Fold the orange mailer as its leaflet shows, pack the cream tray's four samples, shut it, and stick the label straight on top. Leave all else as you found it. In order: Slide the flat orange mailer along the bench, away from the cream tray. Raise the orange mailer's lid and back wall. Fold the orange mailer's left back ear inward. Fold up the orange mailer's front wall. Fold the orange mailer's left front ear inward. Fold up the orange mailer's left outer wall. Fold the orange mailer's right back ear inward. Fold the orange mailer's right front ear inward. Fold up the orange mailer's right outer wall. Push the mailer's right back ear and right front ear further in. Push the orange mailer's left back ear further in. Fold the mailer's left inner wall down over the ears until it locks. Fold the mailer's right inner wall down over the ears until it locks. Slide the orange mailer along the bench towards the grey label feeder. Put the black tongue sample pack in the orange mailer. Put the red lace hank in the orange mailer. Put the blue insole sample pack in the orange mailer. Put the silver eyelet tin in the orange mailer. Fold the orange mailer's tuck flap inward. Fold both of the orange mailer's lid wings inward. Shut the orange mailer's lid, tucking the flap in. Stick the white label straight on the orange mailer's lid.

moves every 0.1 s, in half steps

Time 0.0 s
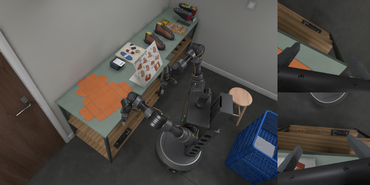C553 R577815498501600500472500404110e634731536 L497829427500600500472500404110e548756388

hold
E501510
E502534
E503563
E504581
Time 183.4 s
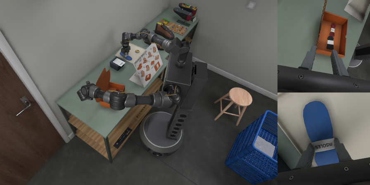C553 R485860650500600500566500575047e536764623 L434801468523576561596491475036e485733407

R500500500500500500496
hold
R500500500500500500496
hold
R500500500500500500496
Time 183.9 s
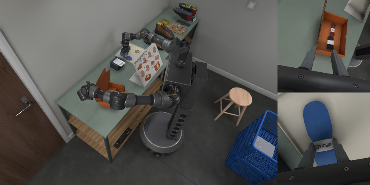C553 R485860650500600500566500575038e536764623 L434801468523576561596491475036e485733407

hold
R502500500500500500496
hold
R500500500500500500497
hold
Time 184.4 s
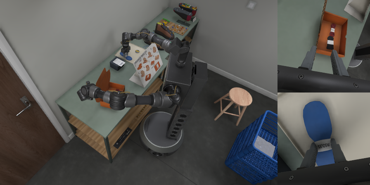C553 R485860650500600500566500575033e536764623 L434801468523576561596491475036e485733407

hold
hold
R500500500500500500496
hold
R500500500500500500496
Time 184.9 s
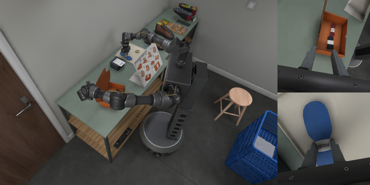C553 R485860650500600500566500575028e536764623 L434801468523576561596491475036e485733407

hold
R500500500500500500496
hold
R500500500500500500496
hold
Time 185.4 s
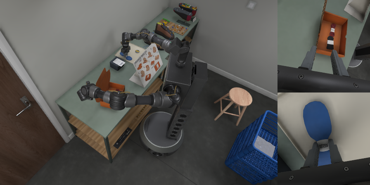C553 R485860650500600500566500575024e536764622 L434801468523576561596491475036e485733407

R500500500500500500496
hold
R502500500500500500496
hold
R500500500500500500496
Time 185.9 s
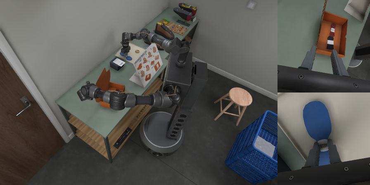C553 R485860650500600500566500575019e536764623 L434801468523576561596491475036e485733407

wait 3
R500500500500500500496
hold
R500500500500500500506
hold
R500502500500500500506
hold
hold
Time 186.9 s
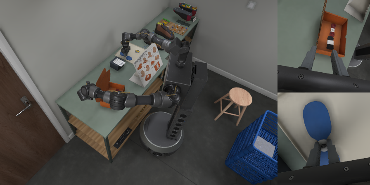C553 R485860650500600500566500575017e536764622 L434801468523576561596491475036e485733407

R500484500
R500466500
R500446500500500500506
R502436500
R502430500
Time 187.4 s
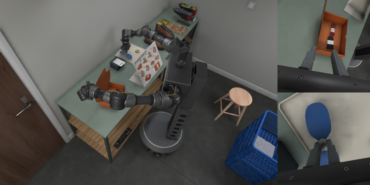C553 R485851650500600501566500575017e537757625 L434801468523576561596490475036e485733407

R502438498
R502460500
R500484500
hold
hold
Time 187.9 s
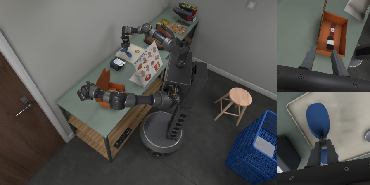C553 R485842650500600500566499575014e539752626 L434801468523576561596490475036e485733407

R500500500500500500506
hold
hold
R500500500500500500506
hold
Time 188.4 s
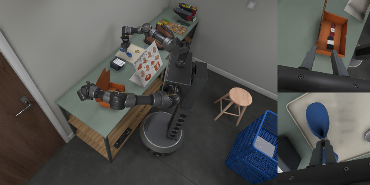C553 R485843650500600500566500575008e539752626 L434801468523576561596491475036e485733407

R501482494500500500506
R499456486500502500500
R495442458498508500506
R491448422498516500500
R488456396498522498506
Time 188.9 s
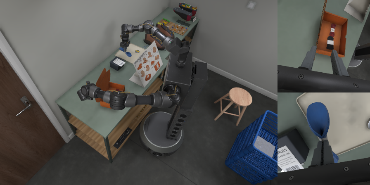C553 R484834642500600500570500571003e541745628 L434801468523576561596491475036e485733407

R484460389498524498500e494464489
R484460387496524499506e486464483
R484460387496524499500e483460477
R486462388496524499500e480462472
R486462386496524499500e476460466
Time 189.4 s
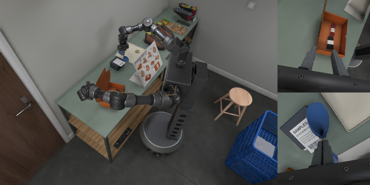C553 R480823611500600497584501554002e538736623 L434801468523576561596491475036e485733407

R486464386496524499500e473462461
R484464387498524498500
R483472385498524498500e467474452
R484476381496524501500e464476448
R485484383496524499500e464484446
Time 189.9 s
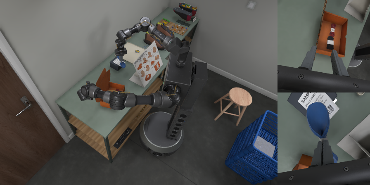C553 R476816583500600495594502535002e530729612 L434801468523576561596490475036e485733407

R485490385496526499500e461498445
R485500383496526499500e458508440
R482504381498526500500
R485512383498524500500
R485516383496524499500
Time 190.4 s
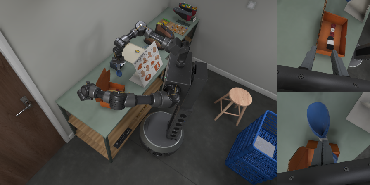C553 R472817553500600493599501514002e520730597 L434801468523576561596491475036e485733407

R485522385496524499500
R483526385496524501500
R486528386496524501500
R486528386496524501500
R485528385498524498500e475528403
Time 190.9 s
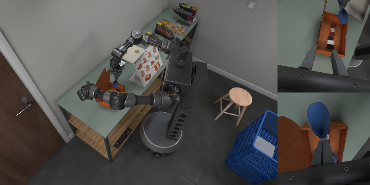C553 R468823525499599490600501493002e511738577 L434801468523576561596491475036e485733407

R484530387498524500500e480528398
R484536391498524500500e486530399
R489546402496522501500
R491558430498516500500
R493568460498508500500
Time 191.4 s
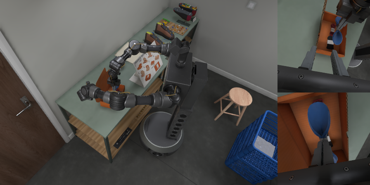C553 R465835502497599489597500476002e508747553 L434801467523576561596491475036e485733407

R497578484
R499580496
R500572500
R500556502
R502536502
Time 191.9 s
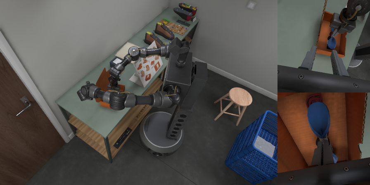C553 R465852501497599488597500476002e508760549 L434801468523576561596491475036e485733407

R502516500
hold
hold
R500500500500500500520
R500502500
